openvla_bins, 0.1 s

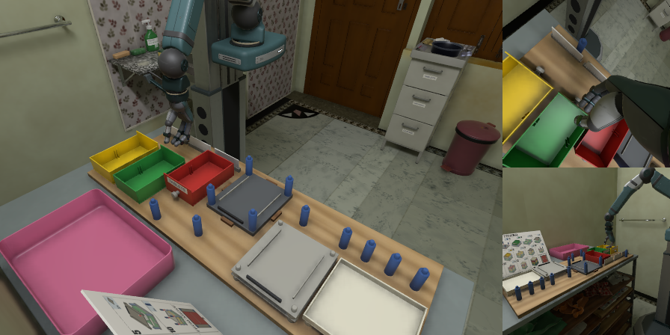R -246 -84 935, -41 90 13, 51 11 85, 18, tips 16 30 124, 24 63 125, 6 63 125. Base. Camera 1486, 2 -78 -63

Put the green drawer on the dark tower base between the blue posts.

128 128 128 128 128 128 47 128 128 128 128 128 128 128 128 128 128 128 128
